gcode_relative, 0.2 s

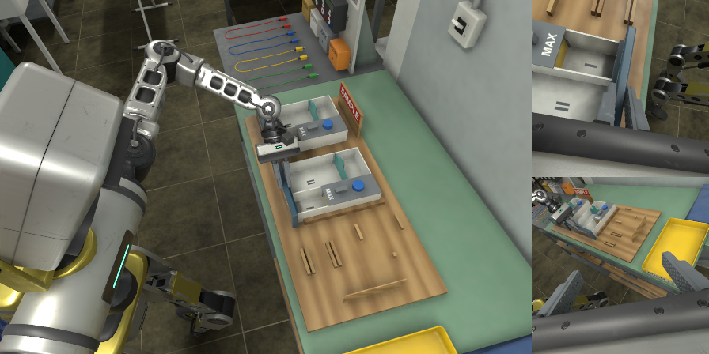R 344 -196 1138, 38 76 -53, 86 -50 -9, 110. L 350 353 888, 21 -60 -77, -94 -33 0, 13. Base. Camera 410 -185 1677, -12 57 -81, 99 10 -7

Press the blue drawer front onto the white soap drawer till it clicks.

T2 G91 G1 X0.1 Y-0.2 Z-7.7 A0.0 B0.0 C0.0 S0.0
